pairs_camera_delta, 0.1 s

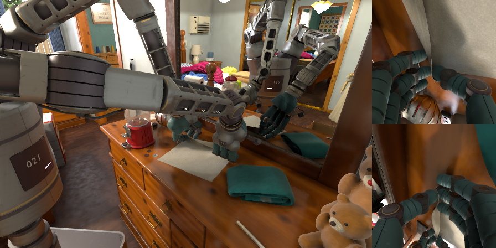R 212 119 950, 18 53 83, -53 76 -37, 0, tips 0 -6 227, 37 18 235, 0 20 237, -37 20 234. L 5 66 1112, 17 53 83, -69 67 -28, 0, tips 0 9 228, 37 -28 235, 0 -16 231, -37 -27 235. Camera 562, -1 -91 -42

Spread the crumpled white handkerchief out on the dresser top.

R: position x=-5 y=-13 z=-18 rotation rx=+0.6 ry=+0.5 rz=-2.4 thumb thumb_x=+0 thumb_y=+6 thumb_z=-3 index index_x=+0 index_y=-1 index_z=+0 middle middle_x=+0 middle_y=-8 middle_z=-3 ring ring_x=+0 ring_y=+0 ring_z=+0 | L: position x=-11 y=-13 z=-25 rotation rx=+0.8 ry=-0.6 rz=-2.2 thumb thumb_x=+0 thumb_y=-10 thumb_z=-5 middle middle_x=+0 middle_y=+15 middle_z=-7 ring ring_x=+0 ring_y=+0 ring_z=+0
